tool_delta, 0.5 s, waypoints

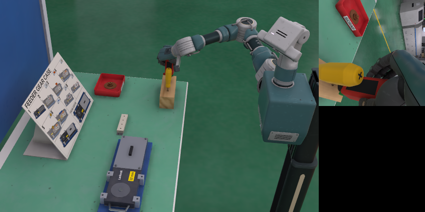R 75 1057 1733, 19 82 54, -95 1 31, 37, tips 15 16 125, 21 67 126, 4 69 125, -12 70 122, -27 69 109. Base. Camera 1236, 2 60 80, 100 -3 0

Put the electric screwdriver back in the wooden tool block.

R500500499500500500511t499494500i500509500m500508500r500507500l500509500 B500500500
